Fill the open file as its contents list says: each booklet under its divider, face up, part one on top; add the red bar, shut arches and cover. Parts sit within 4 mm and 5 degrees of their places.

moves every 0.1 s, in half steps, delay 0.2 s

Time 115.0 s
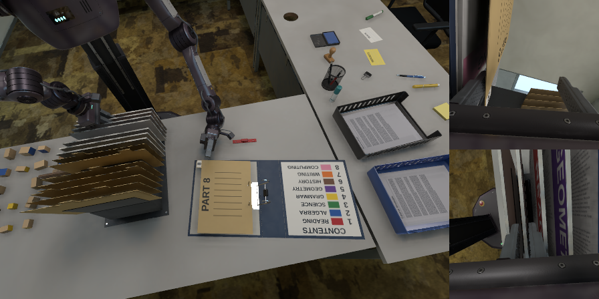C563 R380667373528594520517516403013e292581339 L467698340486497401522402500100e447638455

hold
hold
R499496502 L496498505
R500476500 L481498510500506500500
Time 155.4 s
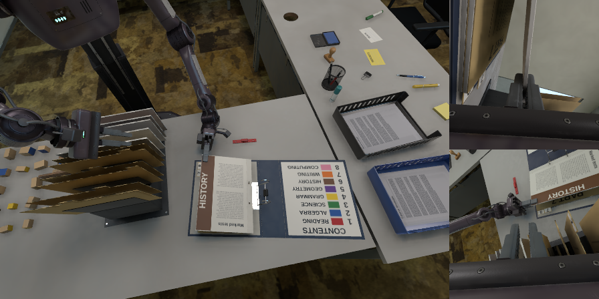C563 R418622325553580528497536407013e311564335 L466698340493499400522402500004e443641460

R401518505480474520500
R402528507480474520500
R407546509481476519500
R421558512483480517500
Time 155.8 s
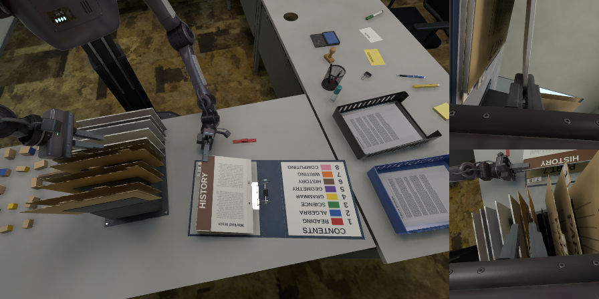C563 R397627325536590524511522403013e303558337 L466698340493499400522402500004e443641461

R448558513490488511500e487508502
R475548510494496504500e500508500
R491526507
R498508506499500502500
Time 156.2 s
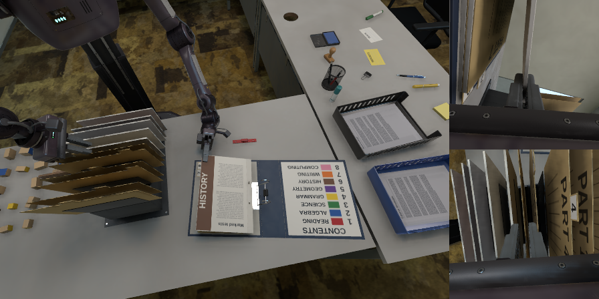C563 R387638327528594520517516403013e298560338 L466698340493499400522402500004e443641460

hold
hold
hold
hold
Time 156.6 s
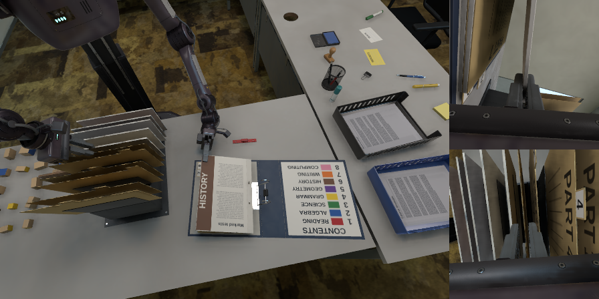C563 R387639327528594520517516403013e298560338 L466698340493499400522402500004e443641460

hold
R501498503
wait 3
R498514506 L497496503499500497540
R498528510 L497496503499500497540
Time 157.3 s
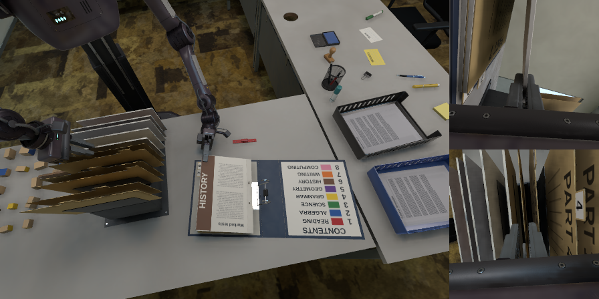C563 R387639327528594520517516403013e298560338 L466698340493499400522402500004e443641460

R497538509 L499496502498500499540
R497538508 L499494502498500499540
R497536508 L499496502498500499540
R499532508 L499498502498500499540
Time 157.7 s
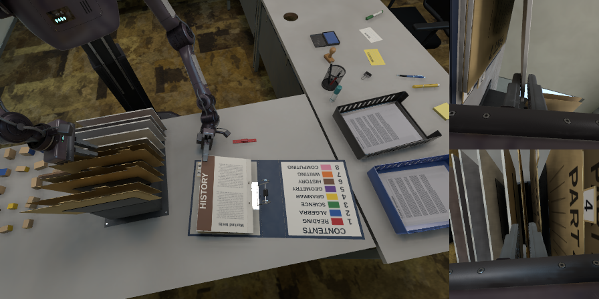C563 R387647329528594520517516403013e299563338 L466698340494499400521402500031e443641461

R500518506 L499498502500500500539
hold
hold
R499498502498500499487
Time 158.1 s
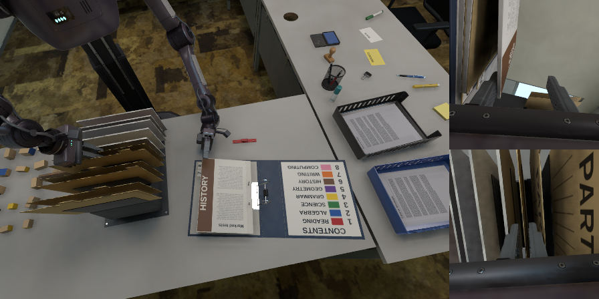C563 R387651329528594520517516403013e299565337 L466698340494499400521402500085e443641461

hold
hold
hold
hold
